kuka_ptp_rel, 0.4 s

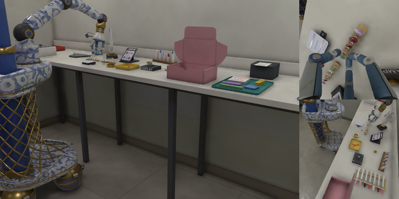R joints 24 53 -3 64 1 81 -5, 528 -228 853, -28 11 -95, 89 -34 -30, 17, tips 0 -32 147, 7 4 147, -8 4 147. Torso joints 469. Base. Camera -1387 -1100 1153, 92 23 -30, 24 -97 -1

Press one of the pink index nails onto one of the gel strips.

PTP_REL {A1 -0.07, A2 -0.26, A3 0.00, A4 2.43, A5 0.02, A6 -2.17, A7 0.02}
GRIP(15.7)
